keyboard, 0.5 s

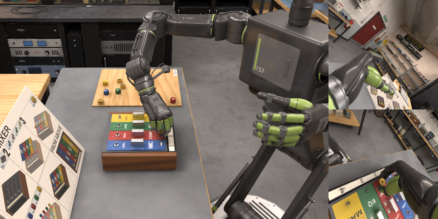R 3 688 908, 1 100 2, 61 0 -79, 18, tips 15 28 124, 24 60 125, 6 62 125, -9 40 65, -22 39 59. L 202 362 558, -96 -9 28, 26 13 95, 96, tips 15 12 123, 21 -106 124, 4 -106 125, -13 -107 122, -28 -104 102. Base. Camera 782, 1 55 83, 100 -2 0

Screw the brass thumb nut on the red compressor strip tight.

R> f1 e38 x16 thumb 0 3 -1 index -1 -3 -1 middle 0 -2 -1 ring 0 0 -4 little 0 1 -3 L> s1
